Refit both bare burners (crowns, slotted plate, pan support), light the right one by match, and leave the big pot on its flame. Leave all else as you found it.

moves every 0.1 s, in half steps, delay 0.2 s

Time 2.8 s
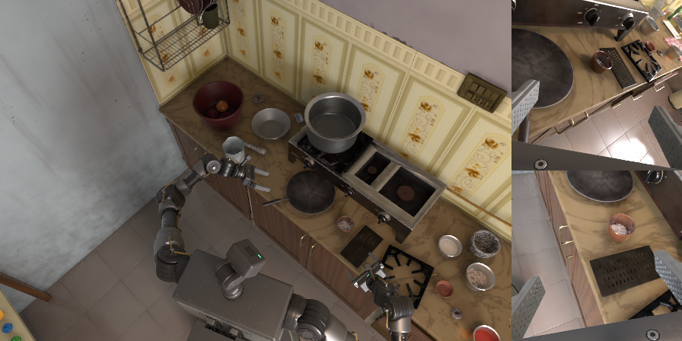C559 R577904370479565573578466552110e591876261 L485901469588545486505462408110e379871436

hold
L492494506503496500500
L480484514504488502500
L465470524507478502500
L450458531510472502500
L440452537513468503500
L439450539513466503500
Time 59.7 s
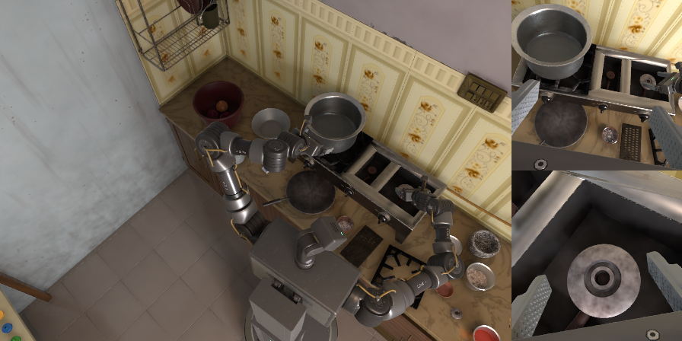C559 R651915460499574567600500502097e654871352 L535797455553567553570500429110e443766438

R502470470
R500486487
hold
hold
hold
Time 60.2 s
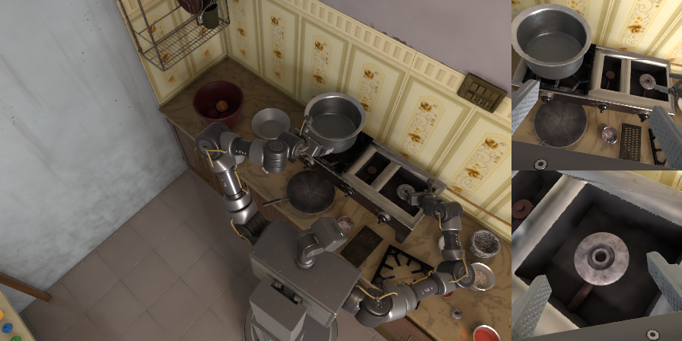C559 R651906452499574567600500502097e657868347 L535797455553567553570500429110e443766438

hold
hold
hold
R502500499
hold
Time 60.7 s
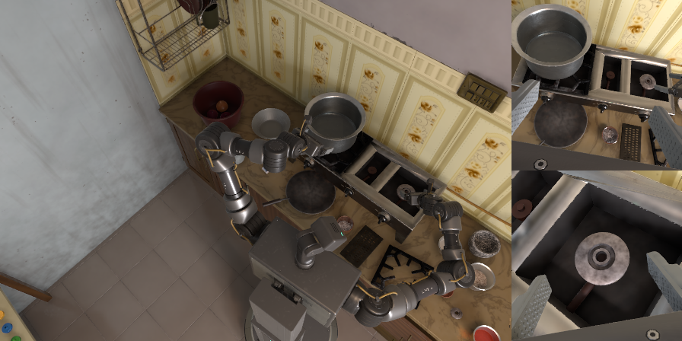C559 R651906452499574567600500502097e657868347 L535797455553567553570500429110e443766438

hold
R500500500
hold
R500500500500500500473
R503502487500502500500
R507504471500504500500
R515508446500508500500
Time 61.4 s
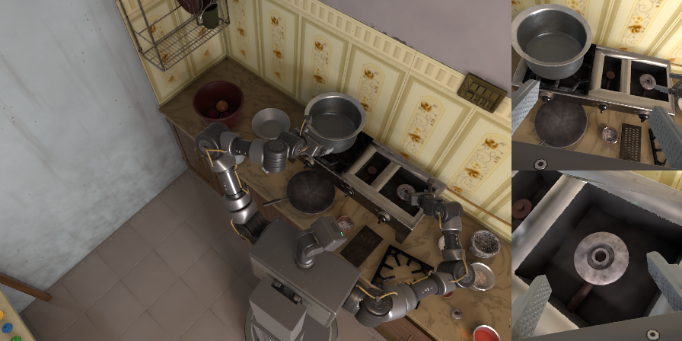C559 R651906452499574567600500502084e657868346 L535797455553567553570500429110e443766438

R521510421500512500500
R525514404500516500500
R527514398501518502500
R526516396501518502500
R526516396500516500500
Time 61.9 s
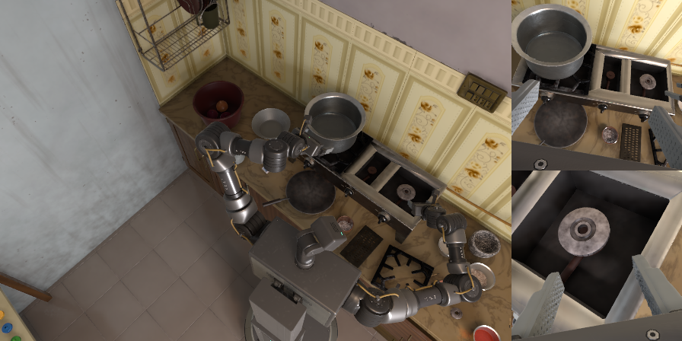C559 R656909434506574567600500491070e661871326 L535797455553567552570500429110e443766438

R527518398500516500500
R528520395498518501500
R528522395498518501500
R527524398500518500500
R526528399500516500500
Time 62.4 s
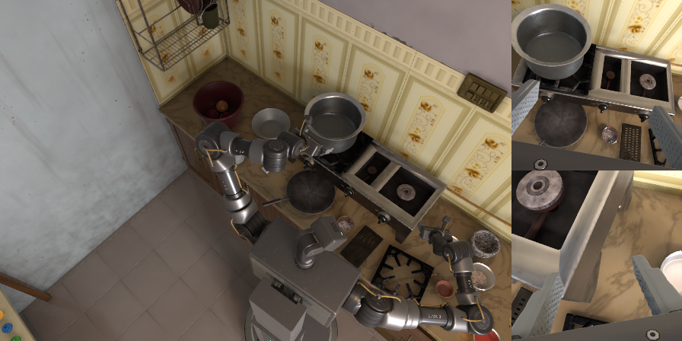C559 R663913407516574565597501476070e661869299 L535797455553567552570500429110e443766438

R526530399500516500500
R526534399500518500500
R525536402500518500500
R525540402500518500500
R525542402500516500500
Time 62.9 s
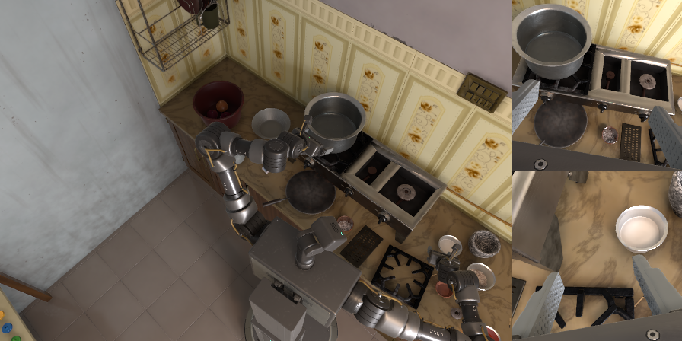C559 R670921381526574562592500461070e655861274 L535797455553567552570500429110e443766438

R524546403500516500500
R525548404500518500500
R524550406500518500500
R525550407500516500500
R525550407500518500500
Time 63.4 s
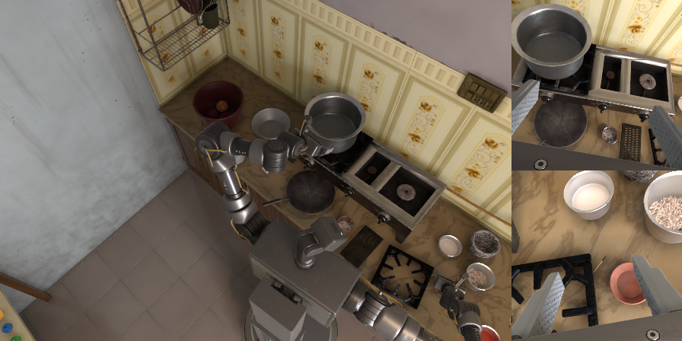C559 R676933355535574557585501447070e648847260 L535797455553567553570500429110e443766438

R524550406500518500500
R523548409500516500500
R523544414500516500500
R518536431500514500500
R512526451499510498500
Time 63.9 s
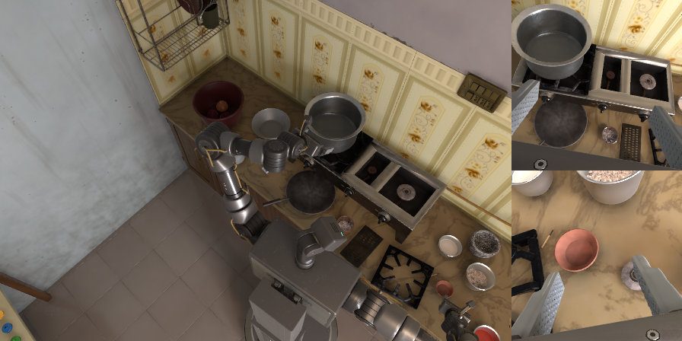C559 R682945331543575551576501435070e647843258 L535797455553567553570500429110e443766438

R505514475
hold
hold
hold
hold
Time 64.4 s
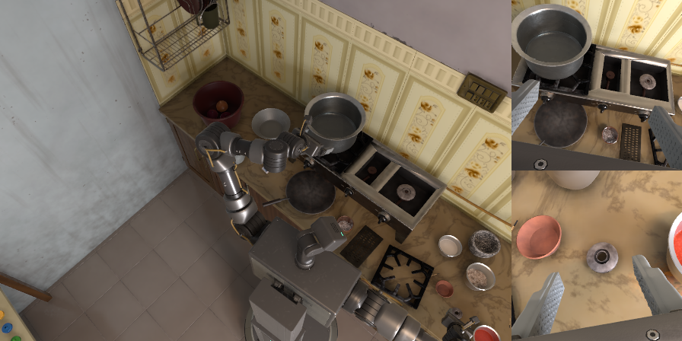C559 R684950322546575548572500431070e646843258 L535797455553567553570500429110e443766438

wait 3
R508514509
R517530517
R530554527
R539568535502502499500
R535574533
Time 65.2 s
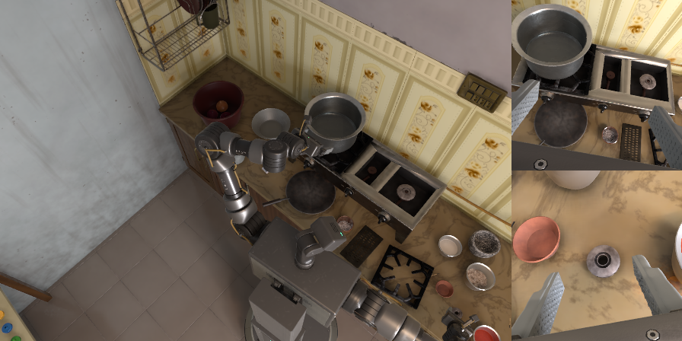C559 R688956326546574548572500431070e648850259 L535797455553566553570500429110e443766438

R525564524
R513552513
R507536505
R501518502
hold
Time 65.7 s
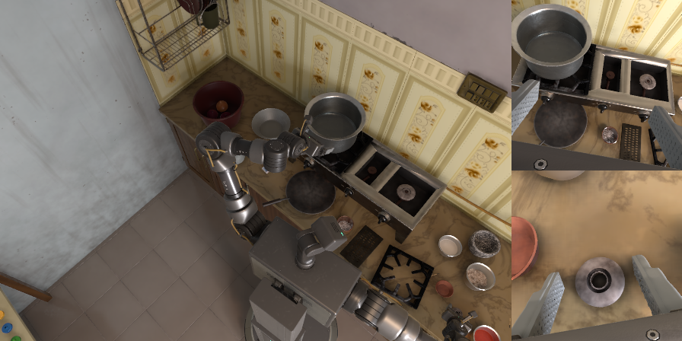C559 R694971331547574548572500430070e649867265 L535797455553567553570500429110e443766438

hold
R500500500500500500495
hold
hold
R497500500500500500495
hold
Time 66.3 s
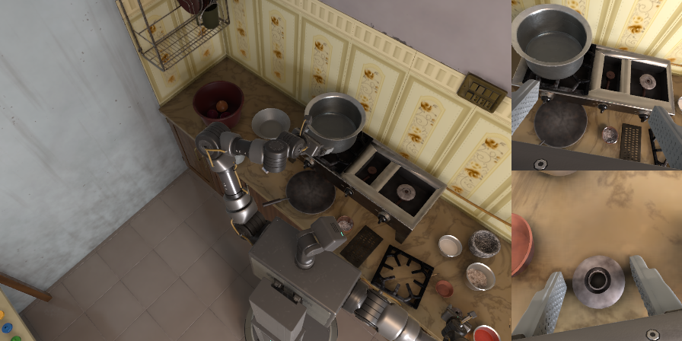C559 R694972331547574548572500430065e649868265 L535797455553567553570500429110e443766438

R500500500500500500495
hold
R500500500500500500495
hold
R500500500500500500495
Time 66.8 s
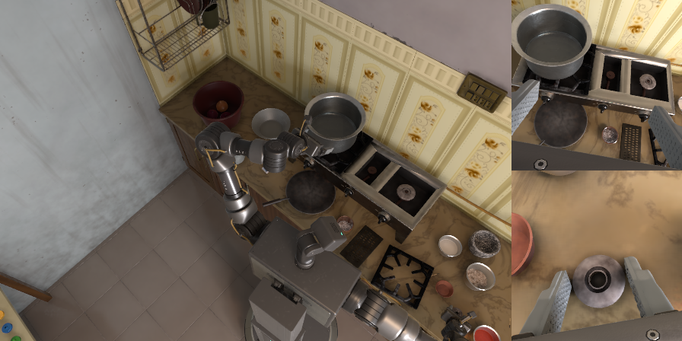C559 R694972331547574548572500430050e649868265 L535797455553567553570500429110e443766438

hold
R500500500500500500495
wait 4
R500482500
R500462500
R500440500
R496428498
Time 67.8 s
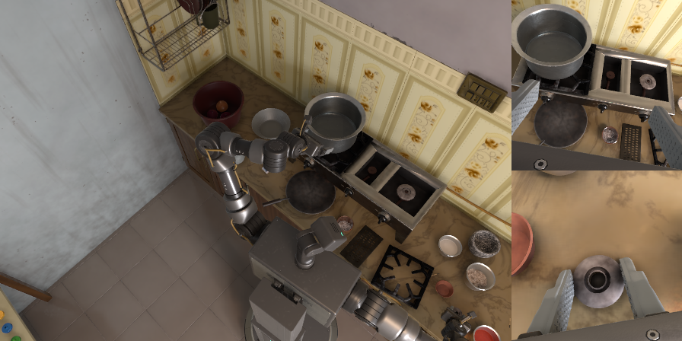C559 R694970331547574548572500430046e649865264 L535797455553567553570500429110e443766438

R484416493
R469414497
R460424527500498500500
R458440565
R457448590
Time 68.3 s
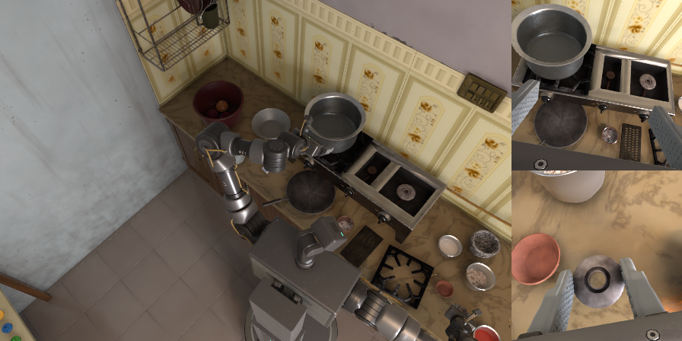C559 R690951331547574548571500430046e648848259 L535797455553567553570500429110e443766438

R458452594501498502500
R458452594500496500500
R457452592498496501500
R455452591
R457450592500498500500e528552560
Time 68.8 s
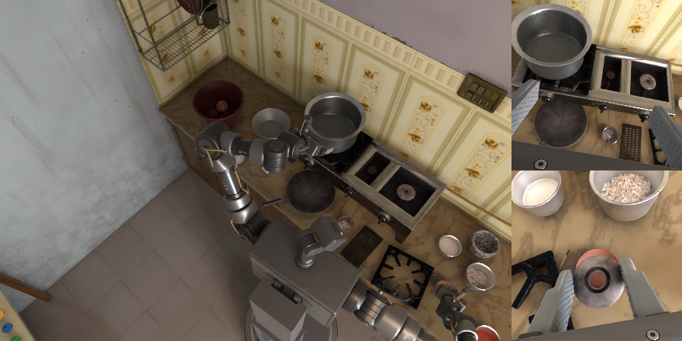C559 R679937353546574549573500432046e650854263 L535797455553567553570500429110e443766438

R457452592500498500500
R458452594500498500500
R457456592498498501500
R457458592498498501500e537526640
R455460594e534494655
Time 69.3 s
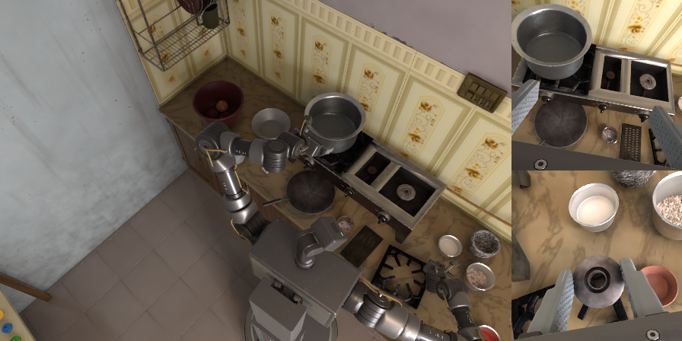C559 R667925377545574550574501433046e658867285 L535797455553567553570500429110e443766438

R455462596499498498500e529466655
R455466596e517444654
R455470596498498501500e504432641
R453472598498498501500e495426636
R452474599e481424632
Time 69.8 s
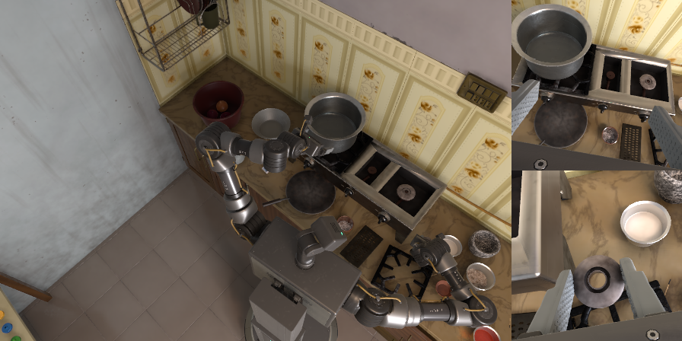C559 R656915401544574551576500435046e664859323 L535797455553567553570500429110e443766438

R452478599500498500500e471424622 Le500502500
R452480599e462426614
R452486599500496500500e452428609
R452486599e444434602
R452492599e441458595
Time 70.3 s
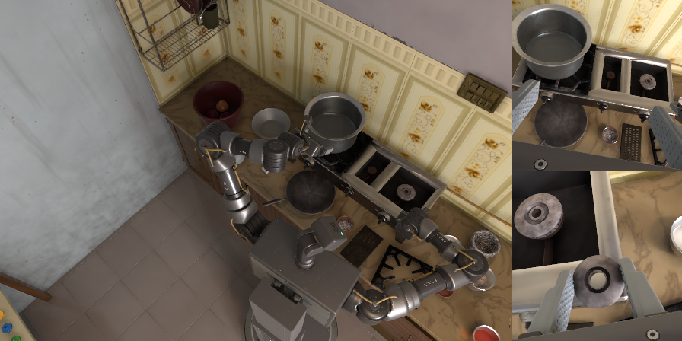C559 R644910427543574551577500436046e656839355 L535797455553567553570500429110e443766438

R450496600500498500500e442488587
R450500600500496500500e443504578
R452502599e440512575
R453502601e435510572
R453502601501498502500
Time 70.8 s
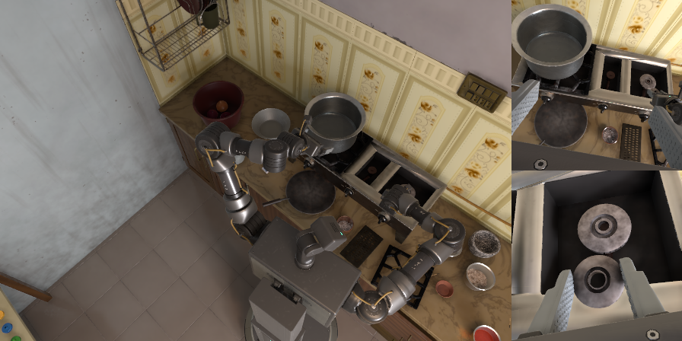C559 R632908453542575552578500438046e640835377 L535797455553567553570500429110e443766438

R450502600500496500500
R450502600
R452504599
R455508596501498502500
R473524584
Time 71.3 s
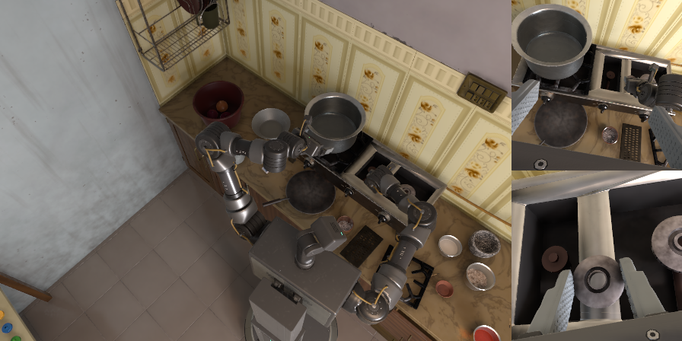C559 R620909479541575552579500439046e620839395 L535797455553567553570500429110e443766438

R495540566
R510544544502498499500
R513538525
R510524510
R506510501
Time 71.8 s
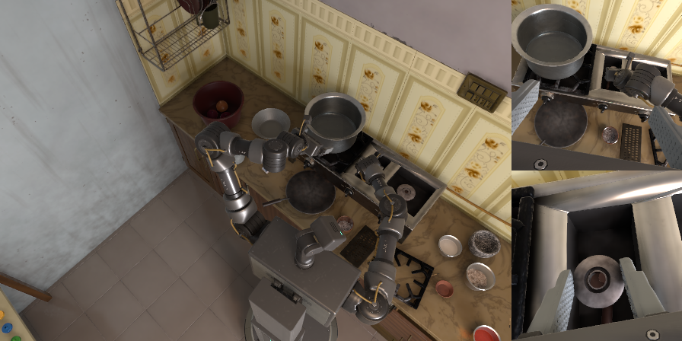C559 R616916497540574553580500440046e603848403 L535797455553567553570500429110e443766438

hold
hold
hold
hold
hold
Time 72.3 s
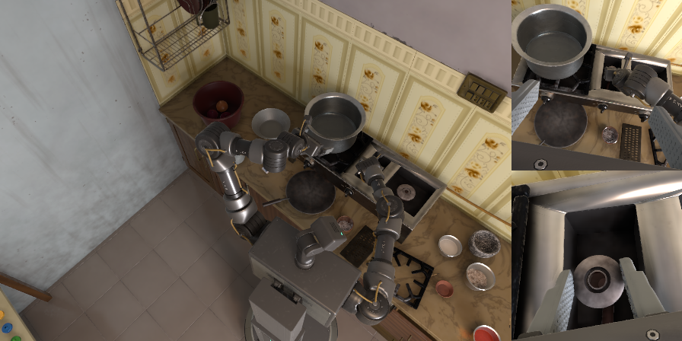C559 R617918498540574554580500440046e603849403 L535797455553567553570500429110e443766438

hold
R500500497
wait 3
R500502500
R501506502
R501510502
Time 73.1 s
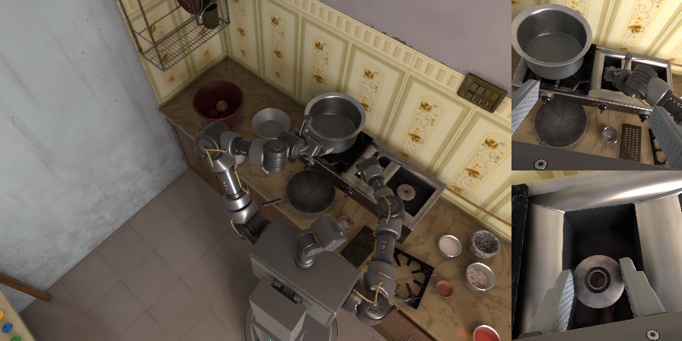C559 R617919498540574554580500440046e604849403 L535797455553567553570500429110e443766438

R501512502
R500512500500502500500
R502510499
R502510499
R502512499
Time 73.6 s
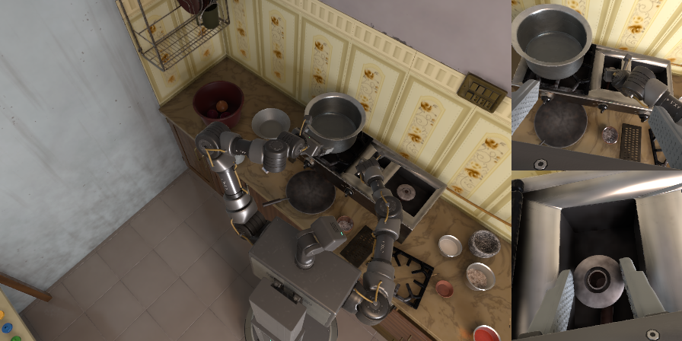C559 R617921498540575553580500439046e602851404 L535797455553567553570500429110e443766438

R500512500
R500510500
R500510500
R500512500
R500512500
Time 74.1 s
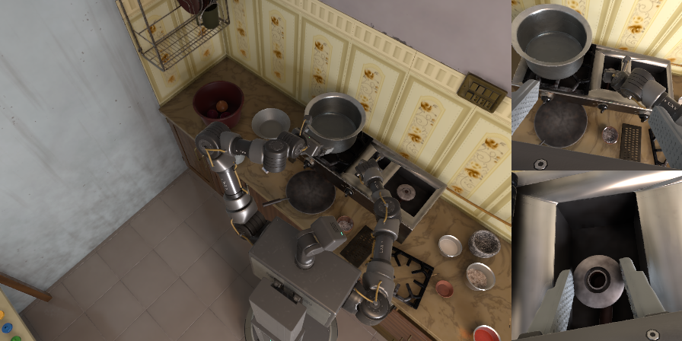C559 R617925498540575553580500439046e602853404 L535797455553567553570500429110e443766438

R499512498
R499512498
hold
R500500500500500500500
R500500500498500501500
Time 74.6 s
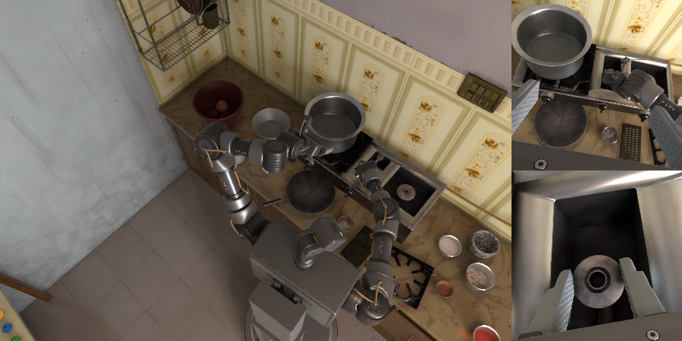C559 R617926498541574554580500439046e601855404 L535797454553566553570500429110e443766438

hold
hold
hold
hold
hold
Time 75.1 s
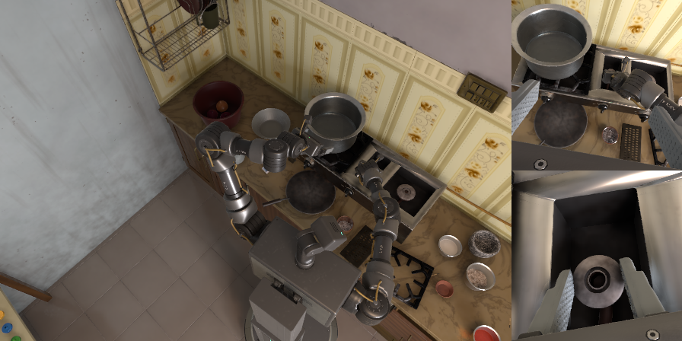C559 R617926498541574553580500439046e601854404 L535797455553567553570500429110e443766438

R499504498500498500500
R500508497
R500514497
R500500497
hold
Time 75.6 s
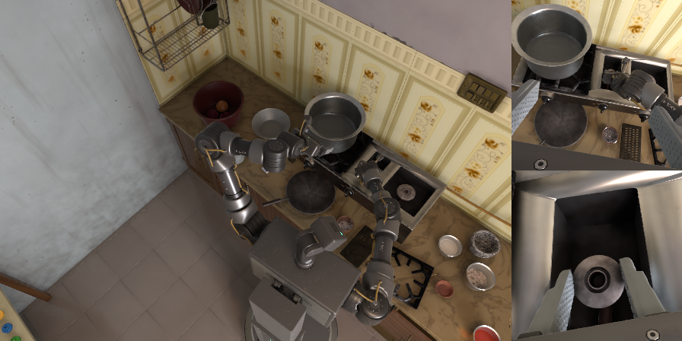C559 R617926498540574554580500440046e602854403 L535797454553566553570500429110e443766438

hold
R501500502
hold
hold
R498500501
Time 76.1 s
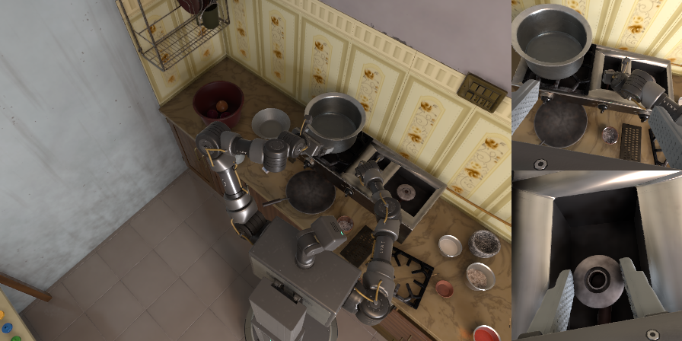C559 R617926498540574553580500440046e602854403 L535797455553567552570500429110e443766438

R500504503
R498504504
R496504501
R496504498
R493504495
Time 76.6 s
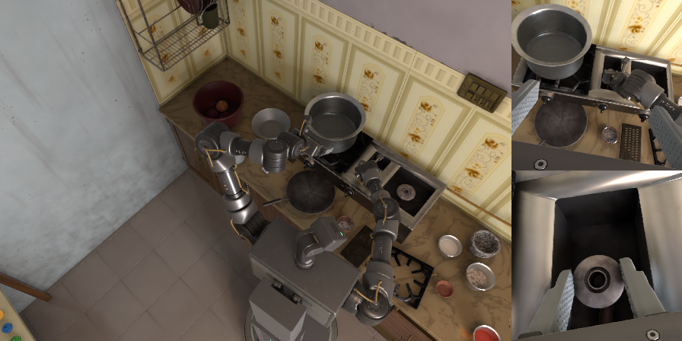C559 R617926498541574554580500440046e601855404 L535797455553566553570500429110e443766438

R498504494
R499504493
R503504495
R505504496
R506504498
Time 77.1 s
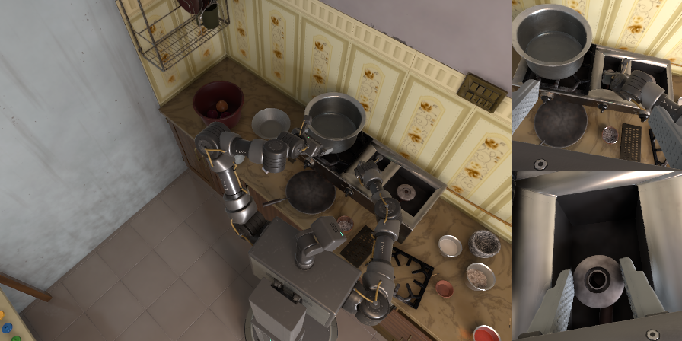C559 R617926498540574554580500440046e603854403 L535797455553566553570500429110e443766438

R507504499
R505504503
R504504505
R499504506
R498502504
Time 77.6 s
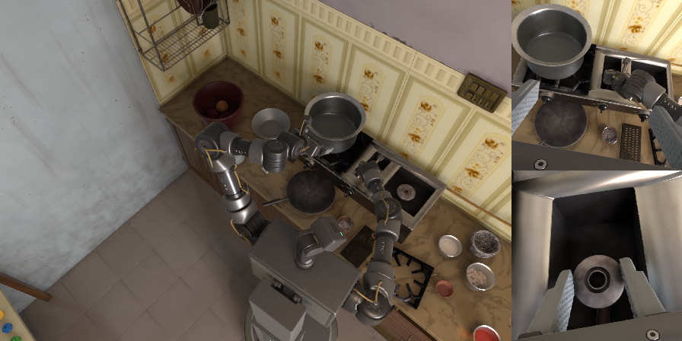C559 R618926498540574554580500440046e602854403 L535797455553566553570500429110e443766438

R497498500
R496498498
hold
hold
hold
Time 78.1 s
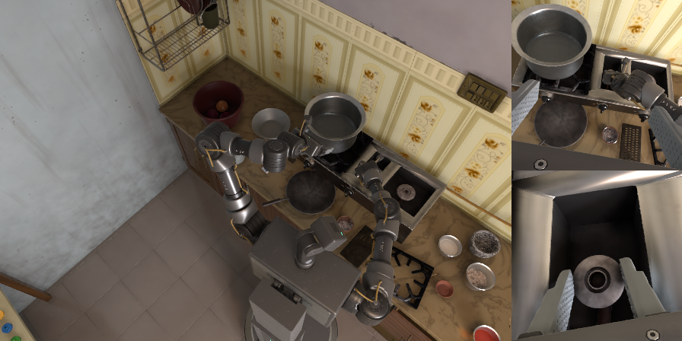C559 R617926498540574554580500440046e602855403 L535797455553567553570500429110e443766438

hold
R499500498
R499504498
R499506498
R497506500
R498504501
hold
R499500498
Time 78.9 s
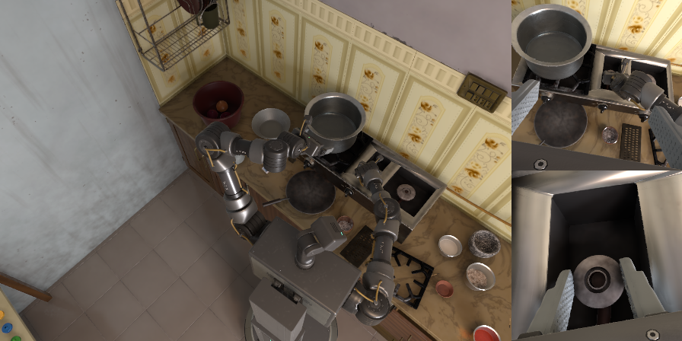C559 R617927498540574554580500440046e602855403 L535797455553567553570500429110e443766438

hold
hold
hold
hold
hold
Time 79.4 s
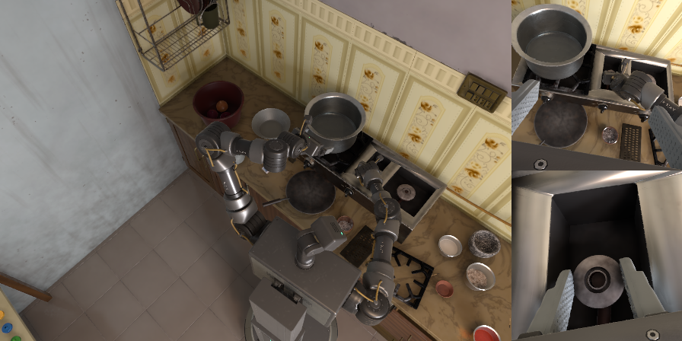C559 R617927498540574554580500440046e602855403 L535797455553567553570500429110e443766438

R497500500500500500510
R497500500500500500508
hold
hold
R503492500
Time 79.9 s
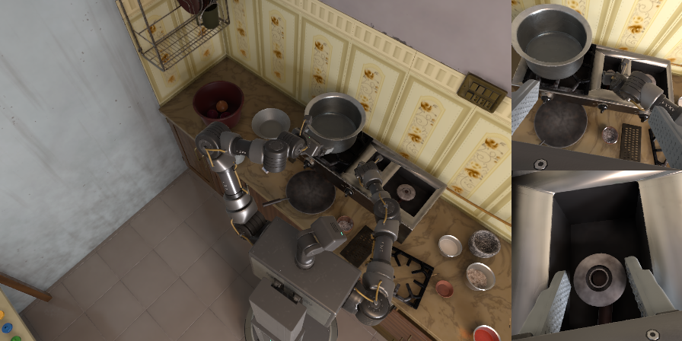C559 R617927498540574554580500440054e602855403 L535797455553567553570500429110e443766438

R503476500
R498456494
R489440483
R480432472
R471432462
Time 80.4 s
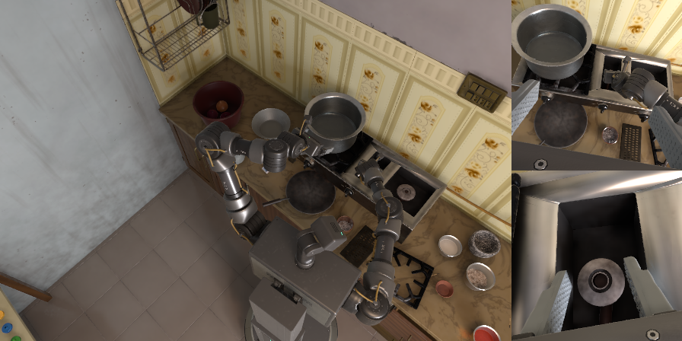C559 R616920497540574554580500440054e605849403 L535797455553567553570500429110e443766438

R469440459
R475454466
R485474479498502501500
R492488491
hold
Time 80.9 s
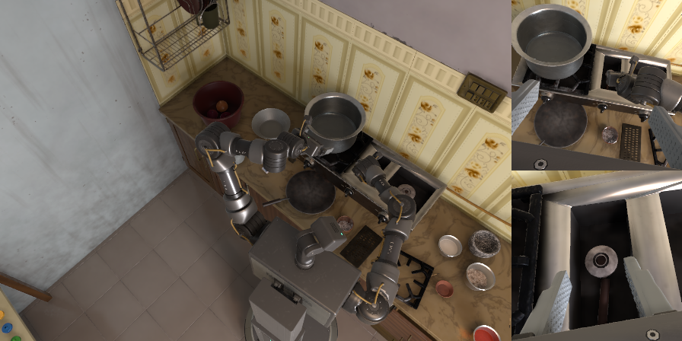C559 R610906488540574554580500440054e611839400 L535797455553566553570500429110e443766438

hold
hold
L508514491498500501460
L519530482497500503460
L534552472495502504460
L545568463494502502460
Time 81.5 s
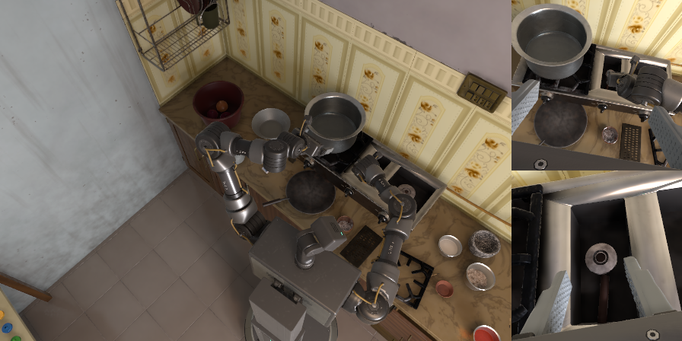C559 R610906488540574553580500439054e611839400 L536799454553567552570500429109e445766438

L551582455493504504460
L552586453493504504460e566492505
L552586453493502504460e574492502
L552586453491502505460e582494500
L552588453491504505469
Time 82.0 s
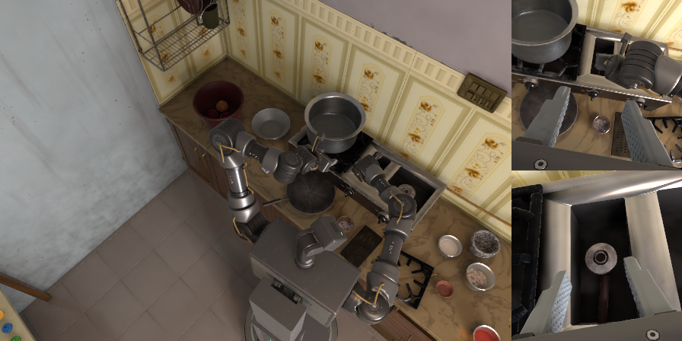C559 R610906488540574553580500439054e611839400 L548818444552571547569498428038e460764440

L552588453491504505500
L553586454491502505500
L553586451491502505500
L553586451493504504500e604518488
L552584453493504504500e601522484
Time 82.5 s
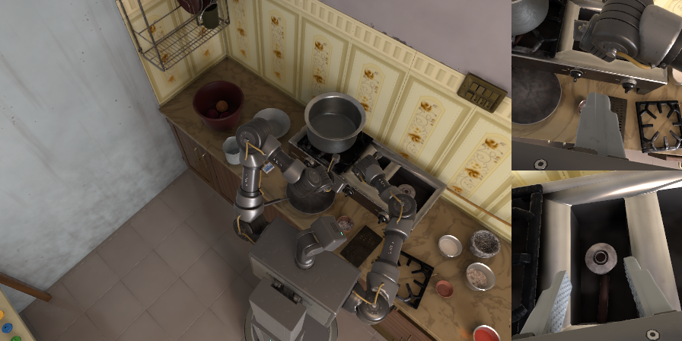C559 R610906488540574553580500439054e611839400 L561840432549577541568496427000e486765439

L549582455493504504500e597528485
L544576459493502504500
L534558469494502502500
L522538479
L510518490
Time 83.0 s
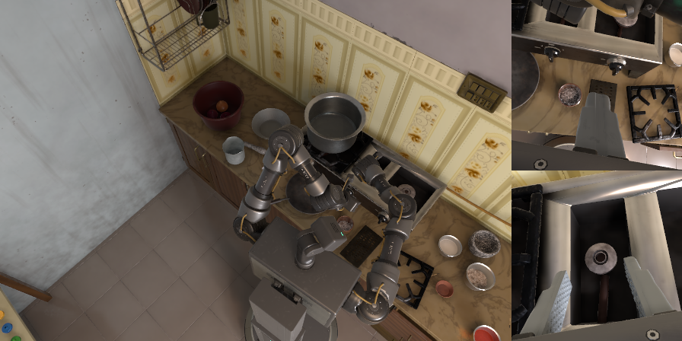C559 R610906488540574553580500439054e611839400 L574861420547581535566493425000e509772435

hold
L497498500498500501500
hold
hold
hold
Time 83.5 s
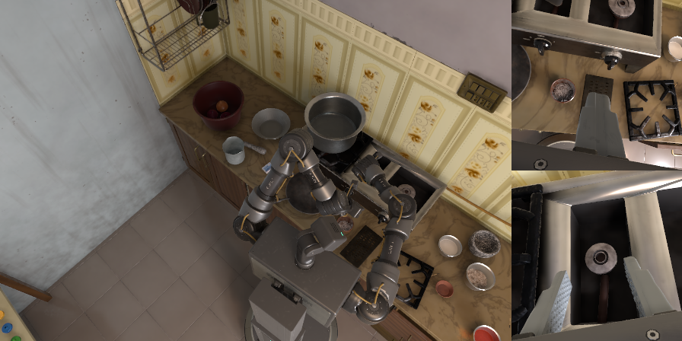C559 R610906488540574553580500439054e611839400 L575864419547582534566493425000e512774435

R500496500 L502496499
R499484498e500482500 L500484500e500484497
R499466498e500464500 L500468500e500466497
R500452500e500452500 L499452498e497454500
R500446500e500450500 L499446498e494452499
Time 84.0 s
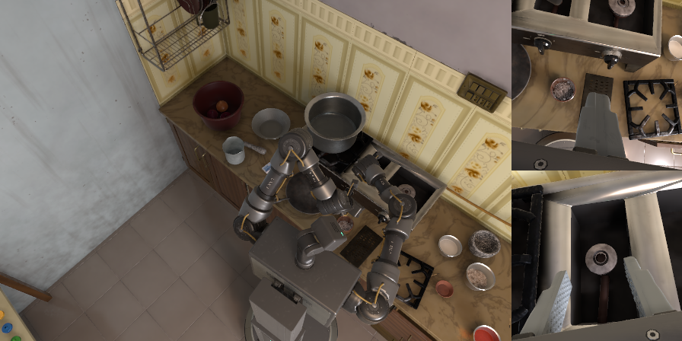C559 R610904488540574553580500439054e611835400 L576862419547582533566493425000e511770435

R500448500e500452500 L500448500e494452499
R499454498e500456500 L500454500e500456500
R500456500e500456500 L500456500e500456500
R500456500e500456500 L500456500e500456500
R500460500e500458500 L500460500e503458500
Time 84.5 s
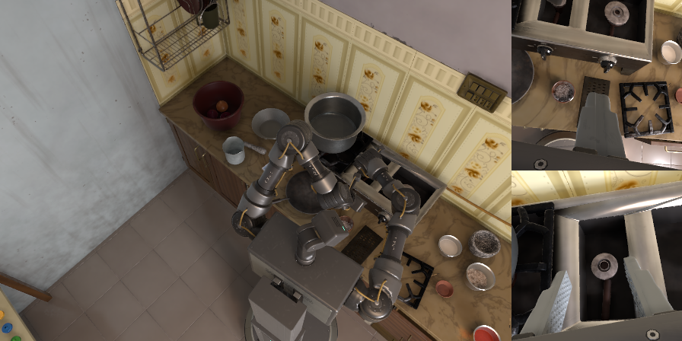C559 R610891488540574553580500440054e611823400 L576849419547582533566493425000e511758435

R500472500e500466500 L500472500e508464501
R500488500 Le508482501
hold
L500500500
hold
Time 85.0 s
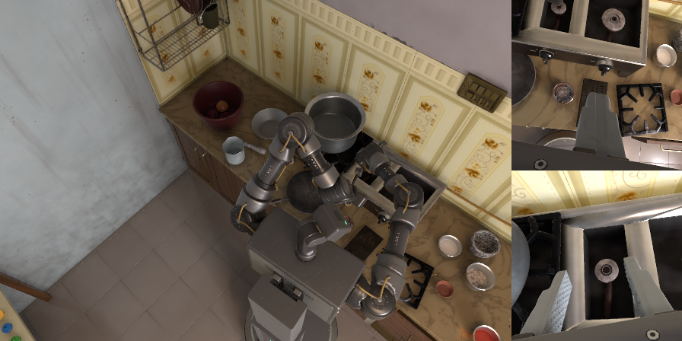C559 R610884488540574553580500440054e611817400 L576843419547582533566493425000e512752435

hold
R507496484499494498460 L506498508
R518496465497490500460 L515500519
R534494444494484502460 L529500533
R546492426491478502460 L544500544
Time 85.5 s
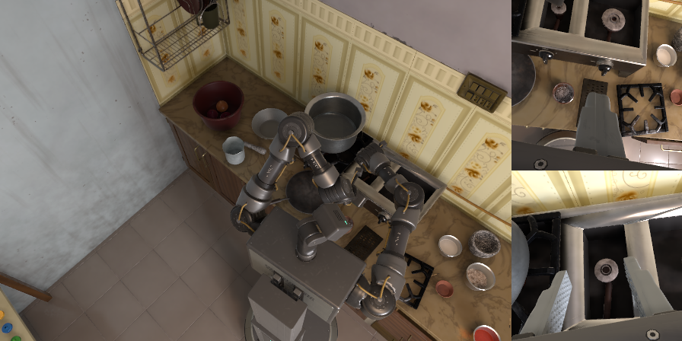C559 R610884486539574554581499442053e616816397 L576842420547582533566493425000e512753436

R554490414491474502469 L553500555
R553490407491472502500 L552504561
R553488407491472505500 L550516558
R552488408494474508500 L543534553
R553488407496476511500 L528556534e529540520
